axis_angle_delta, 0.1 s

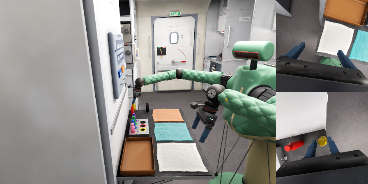R 887 -411 90, 34 0 -94, -1 -100 0, 38. L 525 398 235, 34 0 -94, 0 -100 0, 110. Base. Camera 776 1135 694, 4 -95 -31, -100 -2 -5

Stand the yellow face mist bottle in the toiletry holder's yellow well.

right position: 0.0 0.0 0.0; gripper: 3.2
left position: 0.0 0.0 0.0
base: 0.0 0.0 0.0
